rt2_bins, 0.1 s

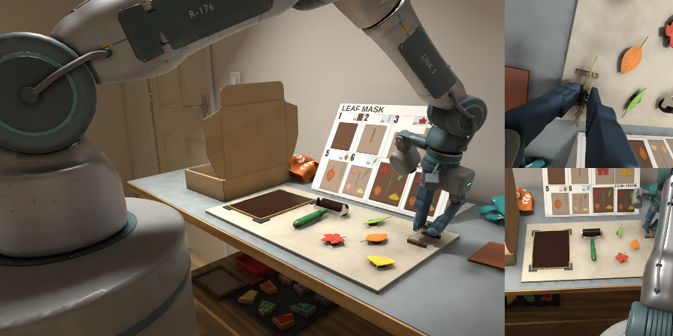R 604 -338 842, 7 20 -98, 32 92 21, 17. Base. Camera -199 -444 1176, 81 54 -25, 54 -84 -6

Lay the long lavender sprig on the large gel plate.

0 128 130 132 128 128 128 211 128 128 128
